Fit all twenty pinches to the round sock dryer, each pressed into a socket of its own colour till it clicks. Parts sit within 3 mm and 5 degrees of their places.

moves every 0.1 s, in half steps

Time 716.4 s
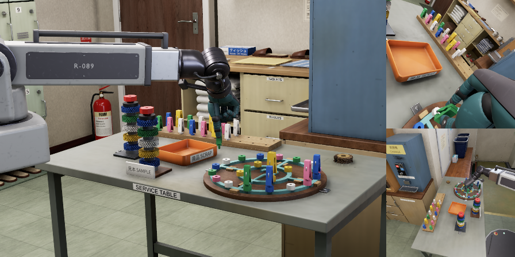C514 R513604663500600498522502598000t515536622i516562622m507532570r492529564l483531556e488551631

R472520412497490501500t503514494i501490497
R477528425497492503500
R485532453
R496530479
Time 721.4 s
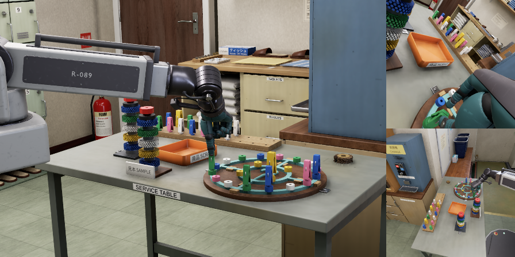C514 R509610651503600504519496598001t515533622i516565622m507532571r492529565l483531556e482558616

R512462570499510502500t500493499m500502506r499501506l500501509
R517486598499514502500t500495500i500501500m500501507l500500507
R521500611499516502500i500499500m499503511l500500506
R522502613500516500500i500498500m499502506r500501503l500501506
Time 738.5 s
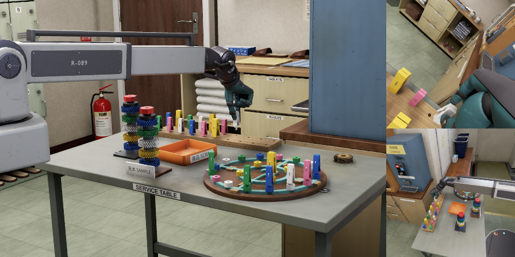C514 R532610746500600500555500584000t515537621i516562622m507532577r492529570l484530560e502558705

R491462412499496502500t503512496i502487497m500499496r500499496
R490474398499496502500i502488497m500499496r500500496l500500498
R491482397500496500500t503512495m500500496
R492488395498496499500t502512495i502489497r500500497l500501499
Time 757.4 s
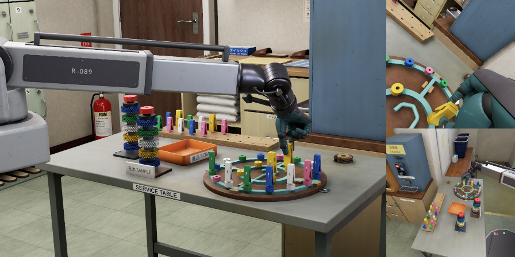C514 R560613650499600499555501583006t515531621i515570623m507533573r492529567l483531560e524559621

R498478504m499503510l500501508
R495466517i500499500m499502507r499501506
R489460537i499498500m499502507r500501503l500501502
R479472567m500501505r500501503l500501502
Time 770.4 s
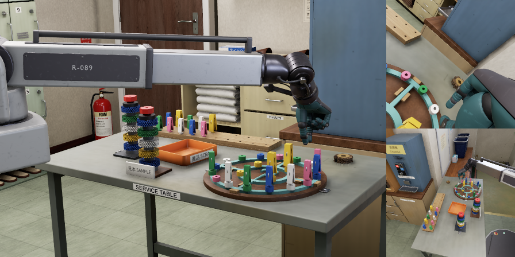C514 R571608656497600498555503583000t515534621i516564622m507533570r492529564l482531557e538555625

R436492590t500494501i499502500m499501510r500501506l500500508
R438496591501500498500m499501507l500501510
R438498591t500497501m499502509r500500506l500500506
R436498590r500500505
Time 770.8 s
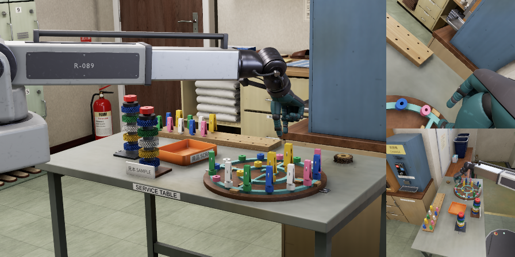C514 R558607676498600498555502583007t515529622i515566622m506535580r492530573l482531565e524554642

R436498590m500502504r499500504l500501502
R438498591m500501503r499501503l500501502
R438500591503500499500r499502503l500501505
R438500591m500501502r500501502
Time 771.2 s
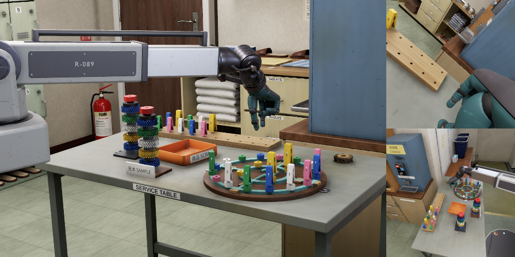C514 R544607696499600499555501583008t515529622i515566622m506536584r491531577l482532569e511553658

R436500590m500500502
R436500590m500500502
R439502589
R439502589503500499500
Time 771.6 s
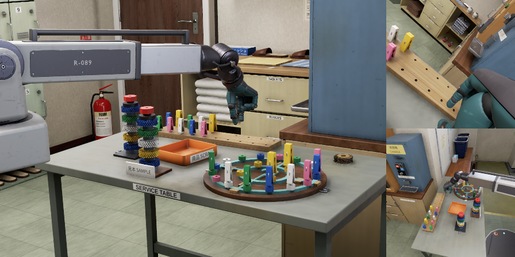C514 R530607716499600499555501583008t515529622i515566622m506536586r491531578l482532570e499554675

R438502591
R436502590
R438502591
R440502588
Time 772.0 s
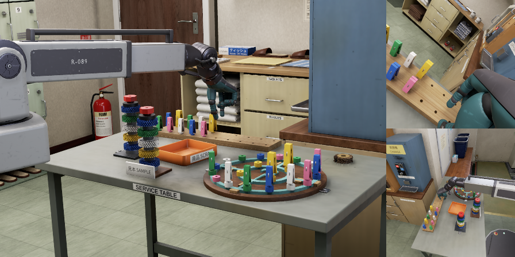C514 R516607736500600500555501583008t515529622i515566622m506536587r491531578l482532570e487554692

R442504582
R448506574501500498500
R462508556
R477508534
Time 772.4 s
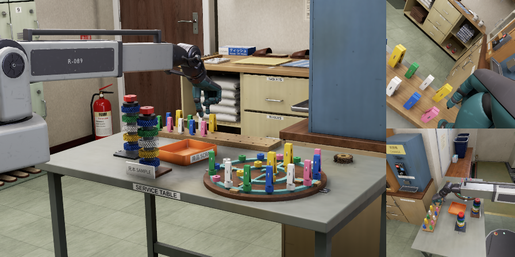C514 R506609750501600499555500583008t515529622i515566622m506536587r491531578l482532570e478555705

R492504514
R498502504
hold
hold
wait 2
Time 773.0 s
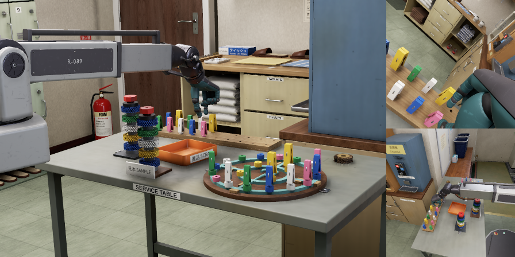C514 R505609751501600500555500583008t515529622i515566622m506536587r491531578l482532570e477556707

R503500497
hold
R503500497
hold
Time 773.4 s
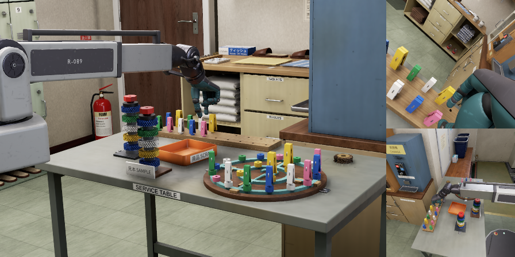C514 R505609751501600500555500583008t515529622i515566622m506536587r491531578l482532570e477556707

hold
hold
R501510503
R500522506t500502500i500503501
R500536504t500505500i500500501
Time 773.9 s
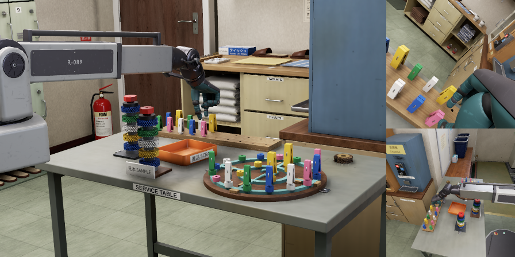C514 R505612752500600500555500583008t515529622i515567623m506536587r491531578l482532570e477558707

R501542503t500505500i500499500
R502536501t500505500i500495500
R503524499t500505500i500495500
R503514499i500497500
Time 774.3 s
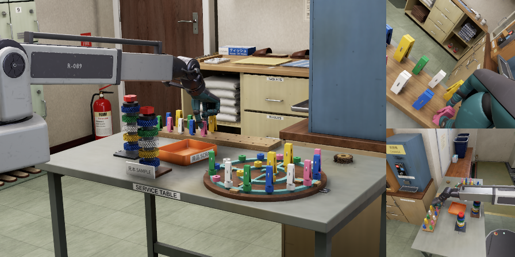C514 R505619752501600500555500583000t515535622i515564623m506536587r491531578l482532570e477564708

R501508498t500504500i501497500
R501504498t501505498i501494499r500500499
Rt502517492i503482495m500499497r500499497l501500498
Rt504527485i505470489m500498496r500499496l502499496
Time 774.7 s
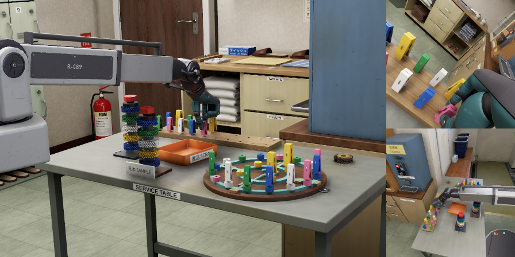C514 R505620752501600500555500583000t515537622i516563622m506536586r491531578l482532570e477565708

Rt505530484i506468487m500498496r500499496
Rt504527486i505470488m500498496r500499496l502499496
R503490499t503523489i504475491m500498496r500499496l501499496
R503476497t503520491i504478493m500499496r500499496l501499496
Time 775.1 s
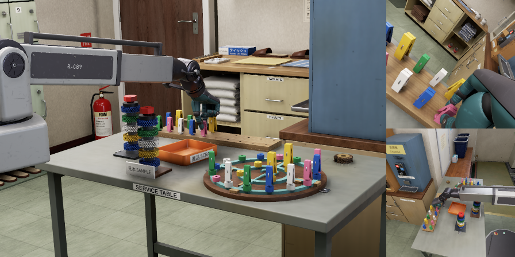C514 R505619752501600500555500583000t515538621i517562622m506534581r492530574l483531564e477565708

R512456486500498500500t502518492i502480494m501499496r500499496l501499496
R525442467499496502500t503516493i499482494m501499496r500499496l501500496
R542448440499492502500t504515494i499484495m500499496r500499496
R555462419500490500500t505516494i502487496m500499496r500499496l500500498
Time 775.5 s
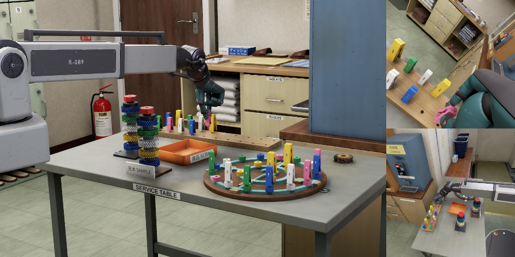C514 R510609745500600500552500585000t514536622i516560622m507532577r492528569l484530559e482556701

R556476406500490500500i502488497m500499496r500499496l500500498
R552484400500488500500t504516494i502489497m500499496r500500496
R549488399500488500500t503516494m500500497l500501499
R543492397499490502500t502515494i501489497
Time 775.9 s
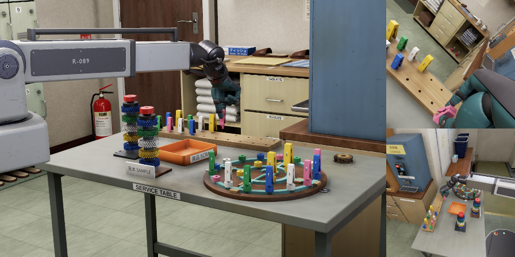C514 R521605724500600500545500589000t516535622i517560622m507532572r492528566l483530557e492552682

R536494394497490501500m500501498r500501498
R528496390498488499500i501490497r500501498
R520498389500488500500r500501498
R514500389499488502500
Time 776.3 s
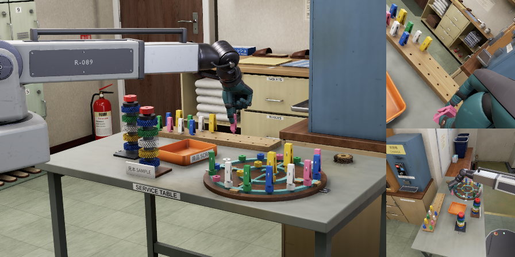C514 R527603700500600500537500593000t516535622i516560622m507532570r492529565l483531557e499551661

R505502389497490501500
R499502389497490501500
R490502390497488501500
R483504391497488501500
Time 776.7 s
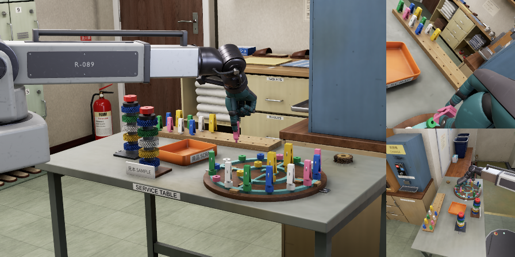C514 R527604676500600500529500596000t516535622i516560622m507532570r492529565l483531557e499551640

R476506392497490501500
R470508394497490501500
R463510396497488501500
R457514400497488501500
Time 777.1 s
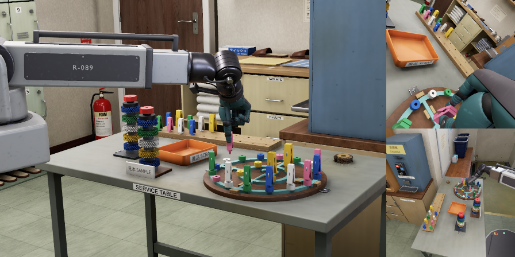C514 R520605652501600500521500598000t516535622i516560622m507532570r492529565l483531557e493552620

R456520408497492501500
R460524420499494502500
R473528450
R488530478
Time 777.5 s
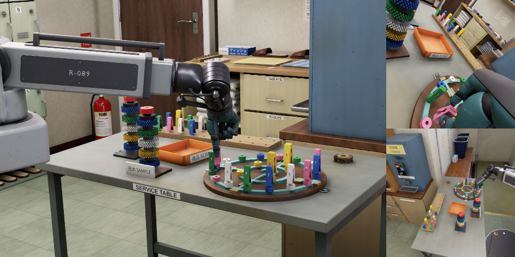C514 R512610636501600500516500599000t516535622i516560622m507532570r492529565l483531557e486556606

R498520495
R502506501497500501500
R502502501
hold
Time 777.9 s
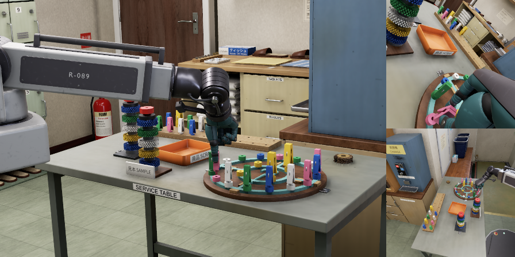C514 R511612635500600499516501599000t516535622i516560622m507532570r492529565l483531557e486558606

hold
hold
R501500503
R500500504
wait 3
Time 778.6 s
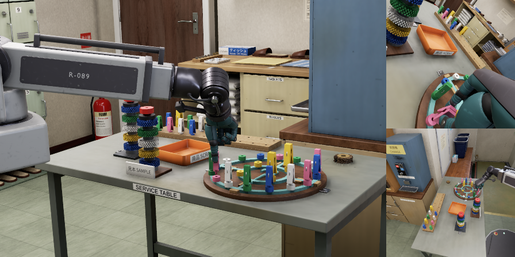C514 R511612635500600499516501599000t516535622i516560622m507532570r492529565l483531557e486558606

R501504503496500498500
R502508505494500498500
R502510505
R501512503
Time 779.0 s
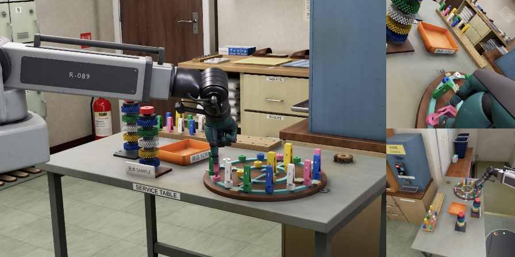C514 R511614636501600497516503599000t516535622i516560622m507532570r492529565l483531557e485558607

R502512501
R502512501
hold
hold
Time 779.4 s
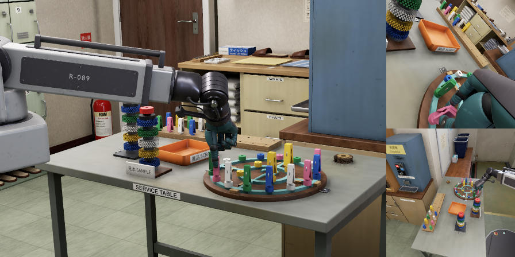C514 R511616636501600497516503599000t516535622i516560622m507532570r492529565l483531557e486560607

hold
R502508501t502520492i502486496m500500501l501500501
R502514501t504532483i505473489m500500502l501500502
R502522501t506540475i508463481
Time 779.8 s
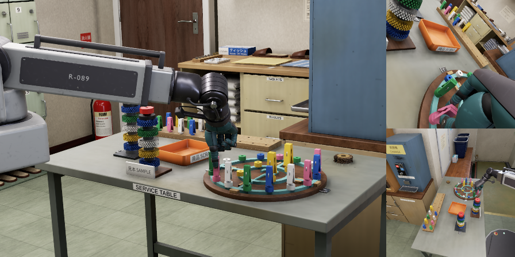C514 R511617635501600497516503599000t515537621i516561622m507532571r492529565l483531557e486561607

R502530501i508461480m500501500l500500501
R502530501i508460479m500500499
R503530503
R504524502m500500499r500500498l501500500
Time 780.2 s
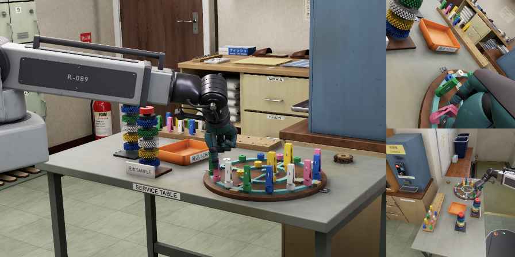C514 R511617635501600497516503599000t515536621i516560622m507533571r492529565l483531557e486561607

R504516502
R502516501
R502516501
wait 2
R502506501
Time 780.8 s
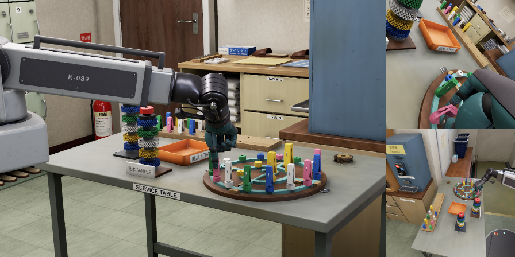C514 R511617635501600497516503599000t516536621i516560622m507533570r492529564l483531556e486561607

R502496501
R501496503
hold
R502498501
hold
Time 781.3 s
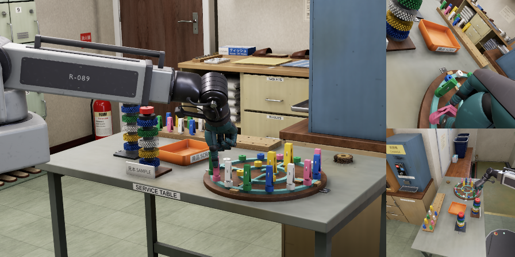C514 R511616635501600497516503599000t516536621i516560622m507533570r492529564l483531556e485560607

hold
Rt505538477i507462480
R501504503t502520492i503480494r500500499
R501506503t501500500i500501500r500501500
Rt500499500r499500500
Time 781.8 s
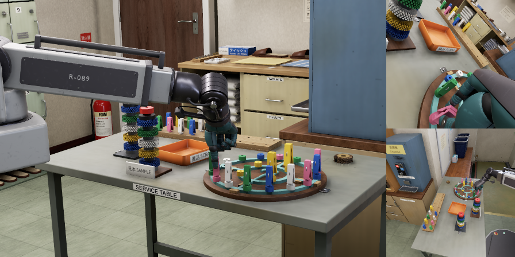C514 R511616636501600497516503599000t516534622i516561622m507533570r493529565l483531556e485561607

R502502501r499500500
R502492501t500501499i500501500r500500499
R502478501t500500499i500501500r500500499
R501454507500502500500t500496499i499505500m500500502r500500501l500500502
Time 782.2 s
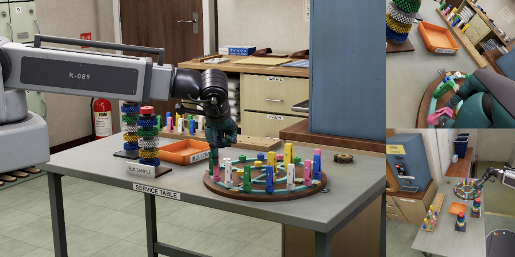C514 R511613636501600497516503599000t516534621i516562622m507533570r492529565l483531556e485559607

R500438520t500492500i499507501m500501508r500500503l500500506
R503442551500506500500t499493501m500501510r500499506l500499507
R502458583500510500500i500502500m500501506r499501509l499501507
R503476601502510501500t500499500m500501506l500500504
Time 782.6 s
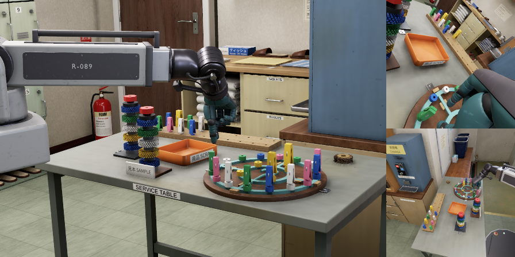C514 R511601649501600496522504598010t515526622i515568623m507534579r492529573l482531564e484549616

R504488606502510501500m499501506r499502505l500501503
R503496607502510501500t500501500r500502504l500501506
R503500607503512499500m500501503
R503502607503512499500m500501502r500501502
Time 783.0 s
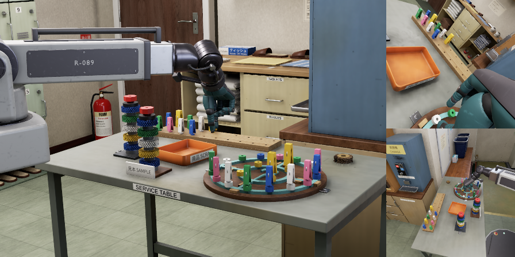C514 R512600672500600496530503595009t515527622i516568623m506535585r492531578l482532569e484548635

R503502607503510499500m500501502l500501502
R504502606504510500500m500501502
R504500606504510500500
R503500607503512499500
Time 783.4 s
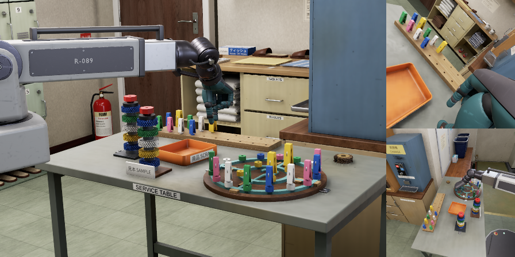C514 R512600695500600498537502593010t515527622i516568623m506536587r491532578l482532570e484548654

R503502607503512499500
R504502606502510501500
R504502606502510501500
R504504606503512499500
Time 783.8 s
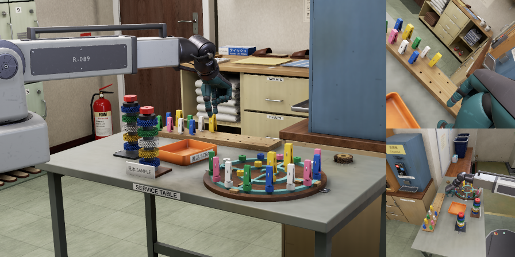C514 R512601718500600498544502590010t515527622i516568623m506536587r491532578l482532570e484548675

R504504606503512499500
R504506606503510499500
R502508605503510499500
R502510605503510499500
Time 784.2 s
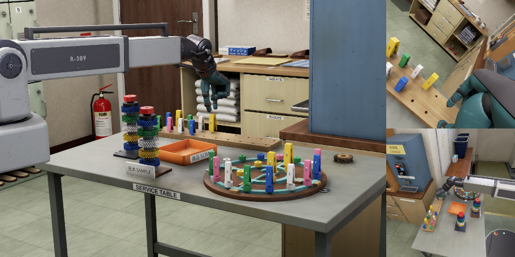C514 R513602742500600499552501586010t515527622i516568623m506536587r491532578l482532570e484550696

R503512603503510499500
R504518595503508499500
R504524580
R502526553
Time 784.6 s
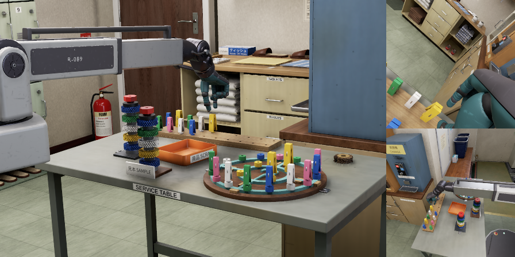C514 R513607761500600500555500583010t515527622i516568623m506536587r491532578l482532570e485553715

R502524527
R502514510
R502504501
R501500498
hold
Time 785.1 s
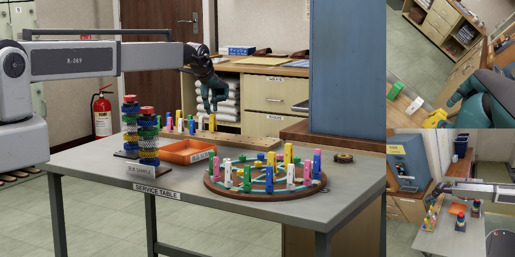C514 R513609763501600500555500583010t515527622i516568623m506536587r491532578l482532570e485556719

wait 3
R502498496
hold
hold
R503500499
hold
R502504501
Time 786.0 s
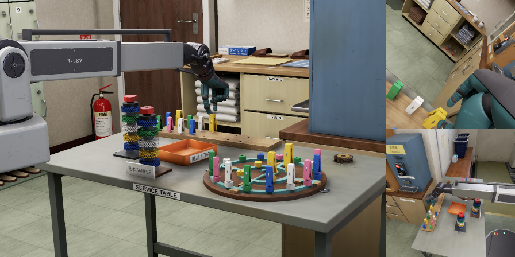C514 R513609763501600500555500583010t515527622i516568623m506536587r491532578l482532570e485556718

R501512503
R501520503t500504500
R500524500t500505500i500498500
R501524498t500505500
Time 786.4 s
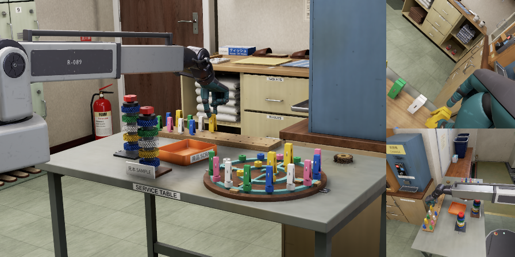C514 R513613764500600500555500583007t515530622i516567623m506536587r491532578l482532570e485559719

R503522499t500505500i500498500
R503518499t500504500i500497500
R503512499t499504500i500496499
R501506498t500499500i501495499
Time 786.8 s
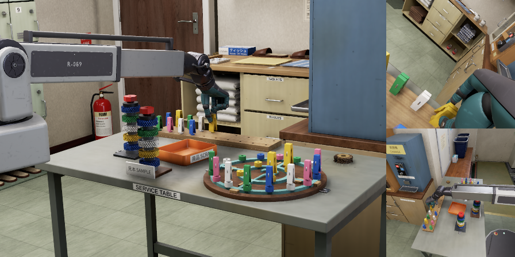C514 R513617764501600500555500583002t515534622i515565623m506536587r491532578l482532570e485563719

Rt501510496i501489498m500500498r500499498l500500499
Rt503523490i504478494m500498496r500499496l501499497
Rt505532483i506469488m500498496l501499496
Rt504530484m500498496r500499496l502499496
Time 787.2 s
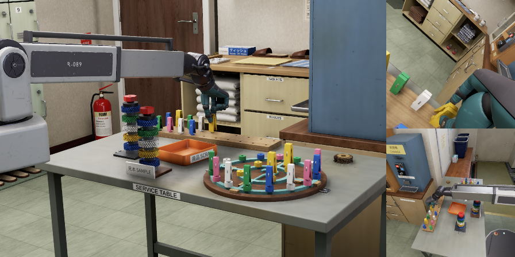C514 R513617763501600500555500583000t515535621i517563622m506535584r492531576l482531567e485563719

R502496501t503527488i504473490m500498496r500499496l502500496
R503484499t503523490i504477492m500498496r500499496l502500496
R504464491t503521492i504479494m500499496r500499496l501499496
R503444477t503519492i503482495m500499496r500499496l500499496
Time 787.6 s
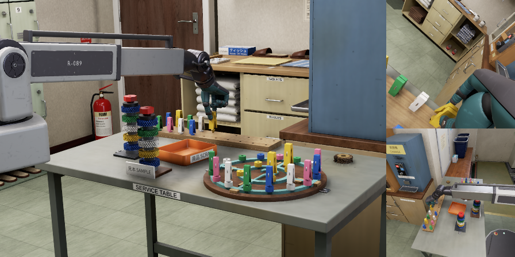C514 R513613763501600500555500583000t515535622i516563622m507533579r492530572l484531562e485560718

R507442453t502517493i502483495m500499496r500499496l500499496
R511454422499500502500t503517493i501485496m500499496r500499496
R513468401i502486496m500499496r500499496l500501498
R514480393t503517494i502487497r500500496
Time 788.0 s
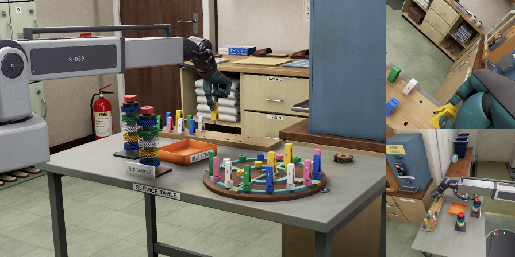C514 R515603748500600500555500583000t515534622i517562622m507532574r492528568l484530558e486551704

R515486391t502516494m500500497r500500496l500501499
R516490394497500501500
R516494394t503516494i502488497m500501498r500500497
R516496394m500501498
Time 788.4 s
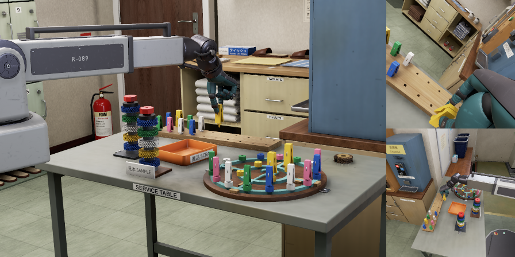C514 R518601724500600500555500583000t515534622i516562622m507532572r492528565l483531557e487549683

R515496391
R515498391
R514500393497500501500
R516502394
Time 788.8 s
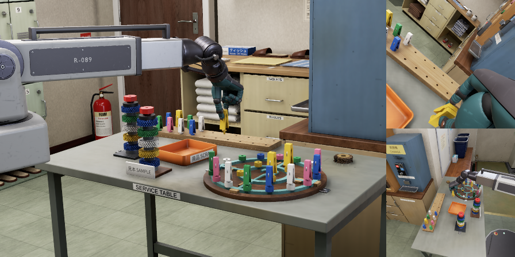C514 R520600701500600499555501583000t516534622i517562622m507532570r492528564l483531556e487548663

R516502394
R514504393
R514504393497500501500
R516506394
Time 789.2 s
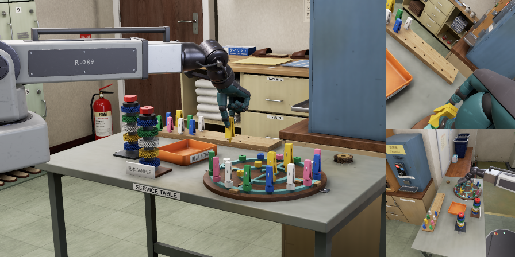C514 R523601677499600499555501583000t516534622i517562622m507533570r492528564l483531556e489548643

R516508394
R515512396
R513516401497500501500
R512522410
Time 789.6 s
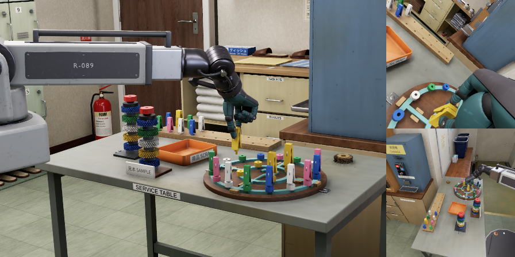C514 R526603654499600499555502583000t516534622i517562622m507533570r492528564l483531556e490550624

R511528433
R506530464
R503524488
hold
